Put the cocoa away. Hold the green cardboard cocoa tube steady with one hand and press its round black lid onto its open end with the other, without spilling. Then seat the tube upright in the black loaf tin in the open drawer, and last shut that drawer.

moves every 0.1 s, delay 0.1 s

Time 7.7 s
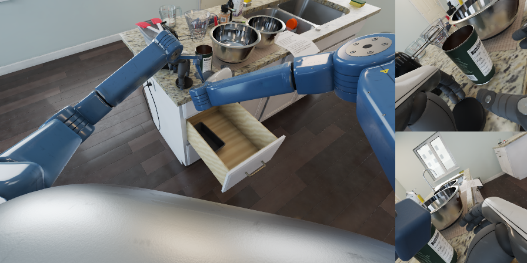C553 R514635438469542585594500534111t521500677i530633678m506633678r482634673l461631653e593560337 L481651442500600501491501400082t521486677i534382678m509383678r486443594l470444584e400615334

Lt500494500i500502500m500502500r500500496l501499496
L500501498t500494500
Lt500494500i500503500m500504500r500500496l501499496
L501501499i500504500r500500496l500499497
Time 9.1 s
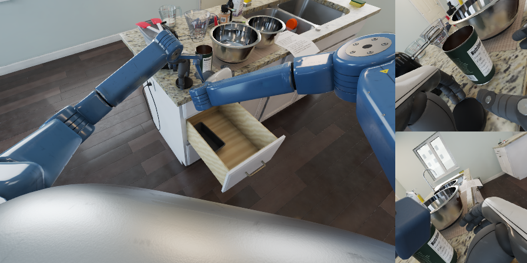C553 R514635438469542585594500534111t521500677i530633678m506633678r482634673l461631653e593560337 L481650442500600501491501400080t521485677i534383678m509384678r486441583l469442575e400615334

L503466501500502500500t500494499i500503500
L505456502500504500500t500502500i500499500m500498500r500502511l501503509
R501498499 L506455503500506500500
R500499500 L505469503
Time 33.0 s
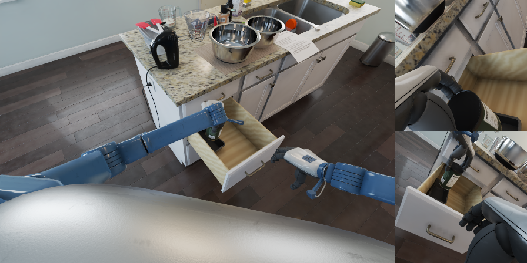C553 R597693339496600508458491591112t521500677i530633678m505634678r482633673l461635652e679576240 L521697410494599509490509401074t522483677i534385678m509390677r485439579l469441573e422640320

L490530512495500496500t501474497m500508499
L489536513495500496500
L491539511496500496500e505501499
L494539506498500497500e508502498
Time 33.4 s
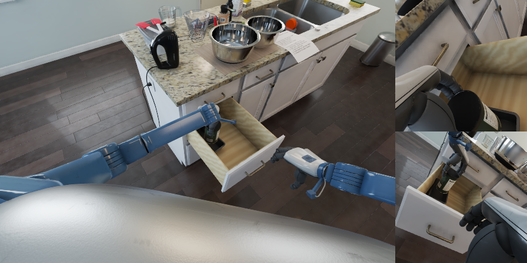C553 R597693338496600508458491591112t521500677i530633678m505634678r482633673l461635652e679576240 L517711415498600501491501400074t521483677i534385678m509390678r485439579l469441573e423641319

L497538502e511505496
L499535499
L499529499501500499500
L499521499
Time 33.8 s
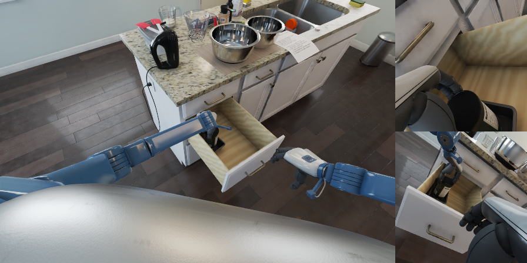C553 R597694338496600508458491590112t521500677i530633678m505634678r482633673l461635652e679576240 L516728416499600499490499400074t521483677i534385678m509390678r485439579l469441573e426642318

L500512499
L500505499
hold
Lt503474497
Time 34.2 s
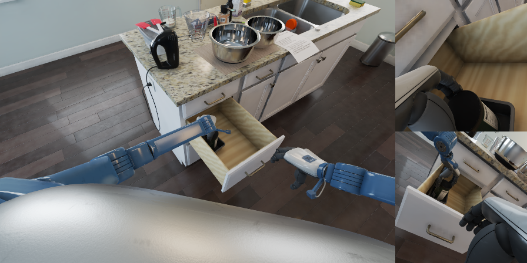C553 R597694338496600508458491591112t521500677i530633678m505634678r482633673l461635652e679576240 L516734416500600500490500400074t521483677i534385678m509390678r485439579l469441573e429644316

hold
hold
L499499500
L499502500
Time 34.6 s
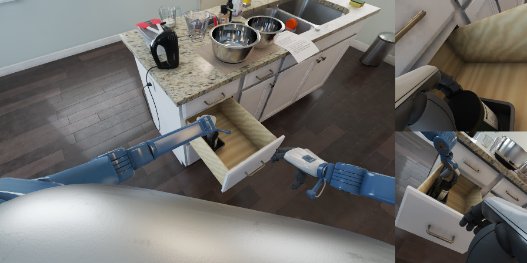C553 R597694338496600508458491591112t521500677i530633678m505634678r482633673l461635652e679576240 L516733416500600500490500400074t521483677i534385678m509390678r485439579l469441573e429644316

L500503499
L500503499
L499503499
L499504499
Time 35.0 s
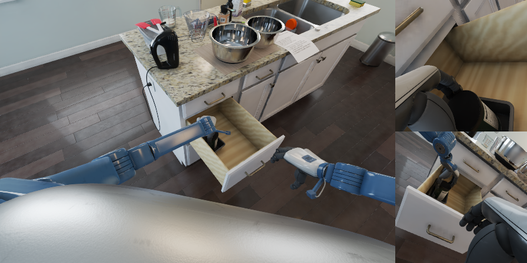C553 R597694338496600508458491591112t521500677i530633678m505634678r482633673l461635652e679576240 L517736416500600500490500400074t521483677i534385678m509390678r485439579l469441573e430644316

L500504499
L499498499
hold
hold
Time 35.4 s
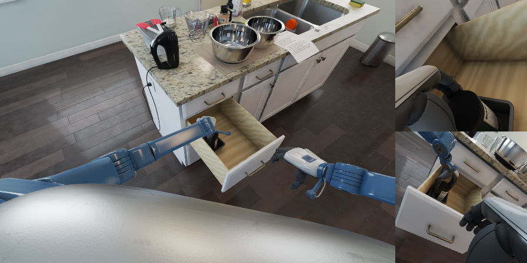C553 R597694339496600508458491591112t521500677i530633678m505634678r482633673l461635652e679576241 L516736416500600500490500400074t521483677i534385678m509390678r485439579l469441573e430644316

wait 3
L500499499t502482498i498513499m500506499
Lt501495500i500504500m500502500
Lt500501500i500499500m500499500
hold
Li500499500m500499500
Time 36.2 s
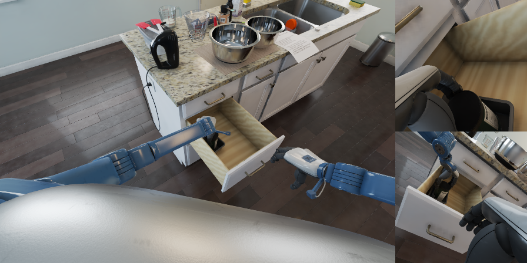C553 R597694339496600508458491591112t521500677i530633678m505634678r482633673l461635652e679576240 L517736416500600500490500400078t521486677i534384678m509389678r485439579l469441573e430645316

Lt500499500i500499500m500499500
Lt500502500i500497500m500496500
Lt500506500i500493500m500489500r500501502l500501502
Lt501510500i500491500m500485500r500503509l500500505
Lt500507500m500489500r500501507l501502505
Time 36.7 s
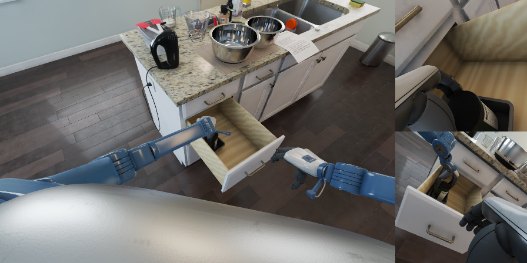C553 R597694339496600508458491591112t521500677i530633678m505634678r482633673l461635652e679576240 L517736416500600500490500400088t521489677i534379678m509381678r485440580l468441574e430645316

Lt500502500m500495500r500501504l502503508
Lr501503505l502503505
Lr501503505l501501505
Lr500501506
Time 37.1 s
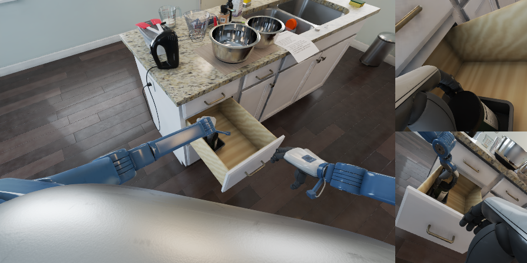C553 R597694339496600508458491590112t521500677i530633678m505634678r482633673l461635652e679576240 L517736416500600500490500400099t521494677i534374678m509374678r486443589l470444582e430644316

Lr500500503l500500502
Lr500499502
L499497499r500499501
L499492499
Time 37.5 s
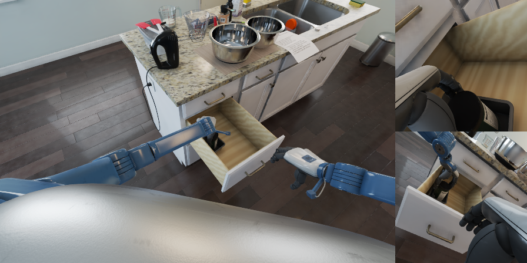C553 R597694339496600508458491590112t521500677i530633678m505634678r482633673l461635652e679576240 L517736416500600500490500400099t521493677i534374678m509374678r486444593l470444584e430644316

L499485499
L499473500
L500462498
L503453493e489492508
